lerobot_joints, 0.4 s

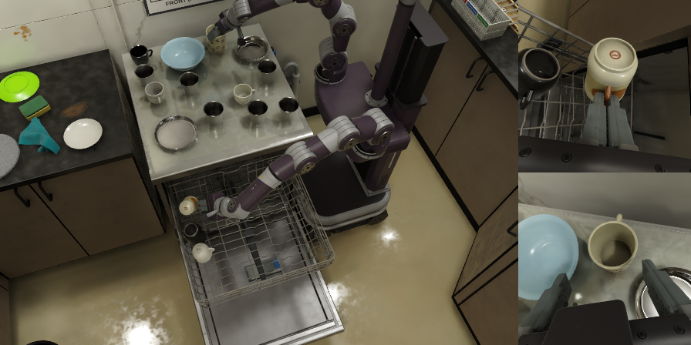R joints 16 -5 28 89 -36 47 72, 455 -401 984, 27 -53 -81, -92 -39 -5, 94. L joints 11 69 19 40 -110 -45 -54, 713 163 696, 53 -58 -62, -9 -76 64, 6. Torso joints 522. Base. Camera 752 1006 2241, -16 -50 -85, -95 31 0
{"right_j1.pos": 16.0, "right_j2.pos": -4.9, "right_j3.pos": 28.5, "right_j4.pos": 88.5, "right_j5.pos": -36.1, "right_j6.pos": 47.1, "right_j7.pos": 72.1, "right_grip.pos": 100, "left_j1.pos": 11.0, "left_j2.pos": 69.0, "left_j3.pos": 18.7, "left_j4.pos": 39.8, "left_j5.pos": -109.7, "left_j6.pos": -45.5, "left_j7.pos": -53.9, "left_grip.pos": 6, "t1.pos": 522.2, "forward.pos": 0.0, "left.pos": 0.0, "turn_left.pos": 0.0}

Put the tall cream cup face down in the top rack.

{"right_j1.pos": 16.5, "right_j2.pos": -2.7, "right_j3.pos": 28.8, "right_j4.pos": 86.3, "right_j5.pos": -40.7, "right_j6.pos": 50.4, "right_j7.pos": 77.1, "right_grip.pos": 100, "left_j1.pos": 5.7, "left_j2.pos": 69.3, "left_j3.pos": 19.3, "left_j4.pos": 40.4, "left_j5.pos": -118.7, "left_j6.pos": -32.1, "left_j7.pos": -57.8, "left_grip.pos": 0, "t1.pos": 522.2, "forward.pos": 0.0, "left.pos": 0.0, "turn_left.pos": 0.0}
